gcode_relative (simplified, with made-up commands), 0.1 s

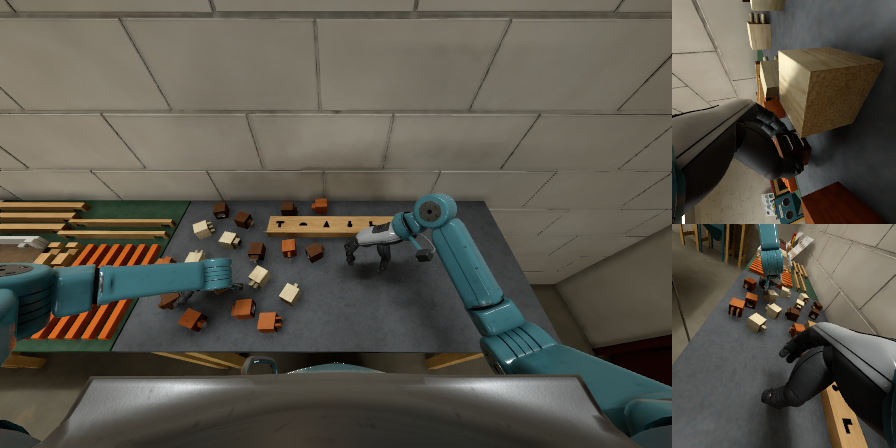R 375 -77 120, -26 10 -96, 38 93 0, 59, tips 15 10 124, 21 83 126, 4 84 125. L 332 448 27, -45 62 -64, -81 -59 0, 38, tips 15 -19 125, 21 -71 126, 4 -72 125. Base. Camera 107 0 641, 61 0 -79, 0 -100 0

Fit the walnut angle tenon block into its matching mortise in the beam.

T1 G91 G1 X0.0 Y0.0 Z0.0 A0.0 B0.0 C0.0 S59.0
T2 G91 G1 X0.0 Y-0.4 Z1.9 A0.0 B0.0 C0.0 S22.3
